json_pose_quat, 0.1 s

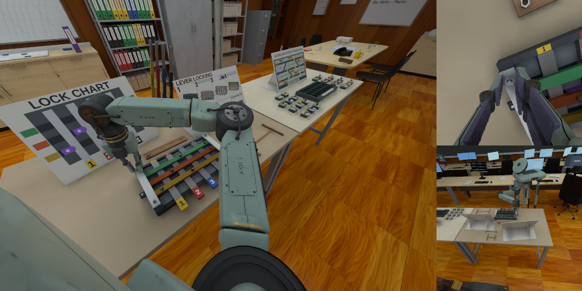R 405 478 69, 0 0 -100, 69 -72 0, 19. Base. Camera 230 37 514, 65 32 -68, 44 -90 0
{"arm": {"position": [0.405, 0.478, 0.069], "rotation": [0.000, -0.927, -0.374, 0.000], "gripper": 0.019}, "base": [0.000, 0.000, 0.000]}

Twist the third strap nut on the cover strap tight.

{"arm": {"rotation": [0.000, -0.796, -0.605, 0.000]}}
